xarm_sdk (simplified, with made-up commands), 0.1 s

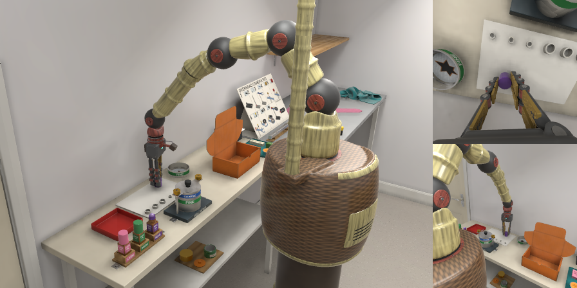R 626 270 43, 0 0 -100, -53 85 0, 29. Base. Camera -751 1131 913, 69 -60 -40, -65 -76 1
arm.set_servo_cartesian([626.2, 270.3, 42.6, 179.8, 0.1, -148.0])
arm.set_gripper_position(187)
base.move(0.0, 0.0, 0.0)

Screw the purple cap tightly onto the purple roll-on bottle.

arm.set_servo_cartesian([616.8, 278.3, 79.3, 183.2, 2.8, -140.9])
arm.set_gripper_position(0)
base.move(0.0, -0.1, 0.0)
